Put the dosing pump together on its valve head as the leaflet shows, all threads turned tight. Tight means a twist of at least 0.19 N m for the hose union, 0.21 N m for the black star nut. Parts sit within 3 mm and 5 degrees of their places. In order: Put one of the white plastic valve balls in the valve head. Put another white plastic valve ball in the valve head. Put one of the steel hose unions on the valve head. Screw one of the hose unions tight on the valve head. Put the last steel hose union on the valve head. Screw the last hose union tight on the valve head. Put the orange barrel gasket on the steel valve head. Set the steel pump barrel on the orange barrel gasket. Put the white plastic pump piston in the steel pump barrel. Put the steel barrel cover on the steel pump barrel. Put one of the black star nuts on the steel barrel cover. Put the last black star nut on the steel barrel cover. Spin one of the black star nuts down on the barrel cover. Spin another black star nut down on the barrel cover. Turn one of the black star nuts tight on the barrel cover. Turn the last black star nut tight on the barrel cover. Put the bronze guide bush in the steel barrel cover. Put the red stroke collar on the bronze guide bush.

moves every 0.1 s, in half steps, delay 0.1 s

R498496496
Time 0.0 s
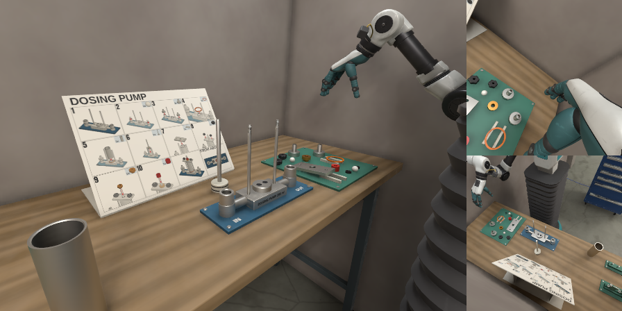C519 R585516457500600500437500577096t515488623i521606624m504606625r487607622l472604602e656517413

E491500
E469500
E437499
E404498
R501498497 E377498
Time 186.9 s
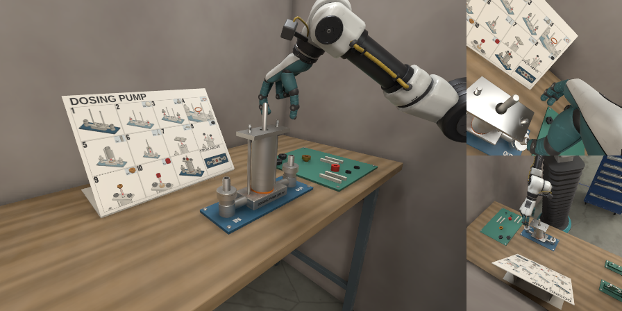C519 R524523401504600504434499575069t515504625i524589626m506589625r490540563l479539559e603515360

R520552599507490493500r500500502
R513566595507490493500r500500502
R509574593508490494500
R507578586507492496500
R510582583507496496500
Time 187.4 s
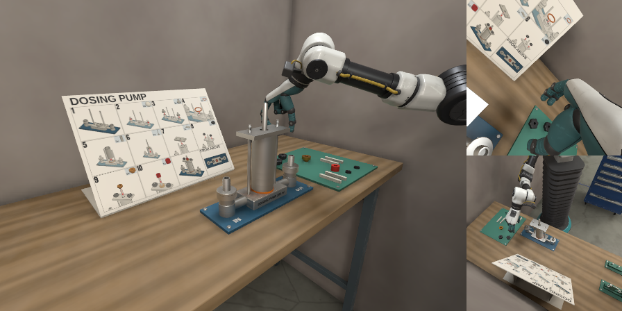C519 R528538426510599510428500569069t515505625i524589626m506589625r490540566l479539559e614510375

R513582578507498496500
R516580569506500497500
R516564547504500499500
R513546527504502499500
R507522510
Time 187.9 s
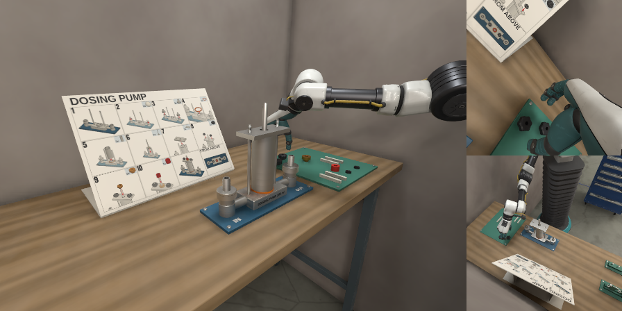C519 R532557444513598514427500569069t515505625i524589626m506589625r490540566l479539559e611508376

R503506500
R500496497500500500500
hold
hold
R503516497t500511500i500489500m500488500
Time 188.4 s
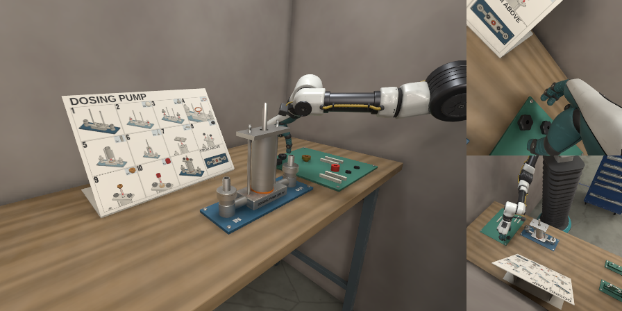C519 R533559445514598514428500569069t515505625i524589626m506589625r490540566l479539559e610508375

R504536496
R506546494t500510500i500489500m500488500
R503540497t500503500
R503532497t500502500i500496500
R503522497t500503500
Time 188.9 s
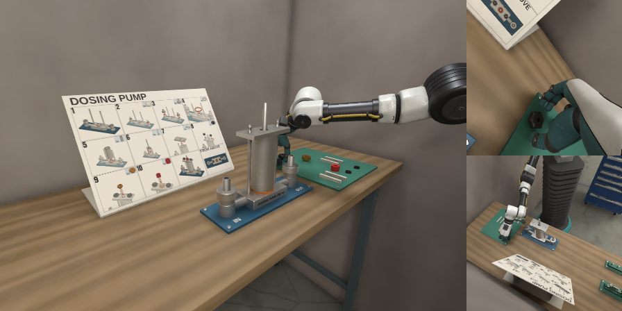C519 R533568444514598514428500569045t515516625i524576626m506575626r490540566l479539559e608509373

R501510496t500502499i500498499m500499499
Rt500506499i499496499m500497499r500500498l500501499
Rt500501500i500501500m500501500r500501500l500501500
hold
R501496499r500500501l500500501
hold
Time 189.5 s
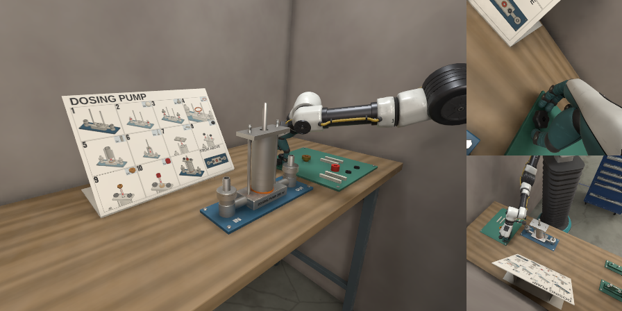C519 R533571444514598514428500569039t515519624i524574625m506574625r490541566l479540559e606509371

hold
Rt500512500i500488500m500488500
Rt500513500
Rt500513500i500487500m500487500
Rt500503499i499499499m500499499
R503498497500502500500t501509497i499498498m500498498r500500498l500500498
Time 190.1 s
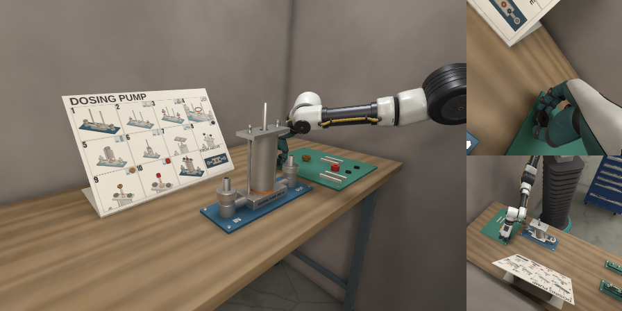C519 R533571444514598514428500569024t515526625i524565626m506565626r490540566l479539560e606509372

R503498497t502512496i499497498m500497497r500500497l501500497
R500486497500500500500t501509497m500497498r500500497
R499470496500498500500t501509498i499494499m500495498r500500497l501501497
R493450490500492500500r500500497
R483434477499482499500t500509498r500500497l500500498
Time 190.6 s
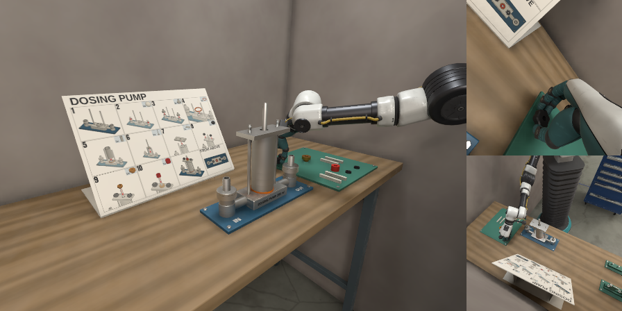C519 R533569444514598514428500569023t515528624i524566625m507566625r490540563l479540556e607509372

R470420465499472499500r500500497l500500498
R457408452497464497500
R450406439499462496500t501510498r500501497l500501498
R446404435499462496500t501512498l500501498
R446408430497462497500t501510498
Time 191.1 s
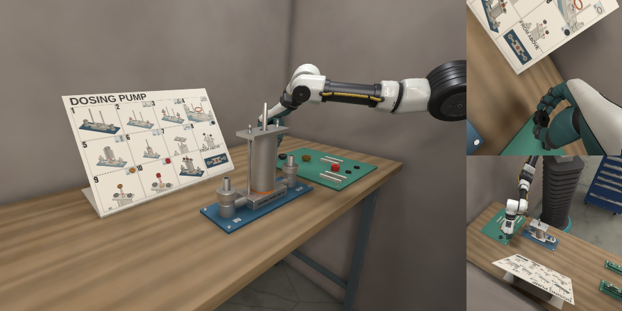C519 R524550435512598516414502550023t515527624i524566625m507566625r490540559l479540553e608508375

R445412428499464499500t501511497m499495499r499501499l500501498
R445418422499464499500t501513496i499493498m499494498
R446418418499464499500t501511497i499494499m500495499r500501499
R447422414500466500500t500509498i500495499r500501499
R450426411500466500500r500502499
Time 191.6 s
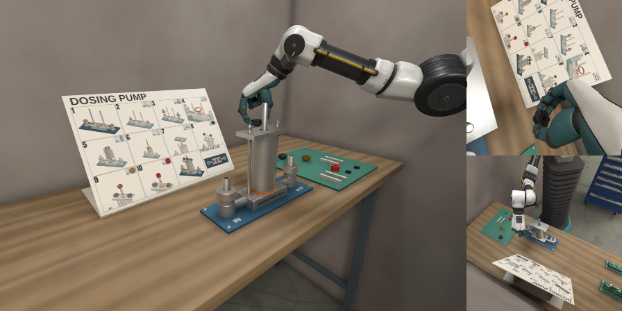C519 R510530417508598519402505520023t515528624i524566626m506566625r490542556l478542551e598505371

R454432404499466501500
R461438400499464501500
R473452400500464503500
R487464405499466504500
R505486415499470504500
